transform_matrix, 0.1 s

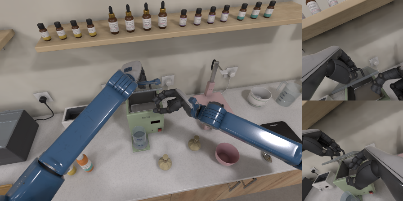R 808 110 274, 23 86 -46, 97 -26 0, 40, tips 21 36 177, 34 97 178, 9 97 178, -14 57 94, -30 55 85. L 891 163 356, 34 -26 -90, -94 0 -35, 3, tips 21 -53 176, 30 -78 179, 6 -76 178, -18 -74 173, -39 -74 155. Camera 286 204 887, 67 -8 -74, -16 -99 -3
right matrix: 0.116 0.966 0.230 0.808 0.449 -0.257 0.856 0.110 0.886 0.004 -0.464 0.274; gripper: 0.040; thumb: 0.021 0.036 0.177; index: 0.034 0.097 0.178; middle: 0.009 0.097 0.178; ring: -0.014 0.057 0.094; little: -0.030 0.055 0.085
left matrix: -0.087 -0.937 0.338 0.891 -0.965 -0.005 -0.261 0.163 0.246 -0.349 -0.904 0.356; gripper: 0.003; thumb: 0.021 -0.053 0.176; index: 0.030 -0.078 0.179; middle: 0.006 -0.076 0.178; ring: -0.018 -0.074 0.173; little: -0.039 -0.074 0.155

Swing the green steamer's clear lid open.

right matrix: 0.116 0.966 0.230 0.808 0.449 -0.257 0.856 0.110 0.886 0.004 -0.464 0.275; thumb: 0.022 0.035 0.177; little: -0.030 0.056 0.085
left matrix: -0.086 -0.937 0.339 0.890 -0.966 -0.005 -0.259 0.163 0.245 -0.350 -0.904 0.356; gripper: 0.004; thumb: 0.022 -0.052 0.176; index: 0.030 -0.079 0.179; middle: 0.006 -0.077 0.178; ring: -0.018 -0.075 0.173; little: -0.039 -0.075 0.155
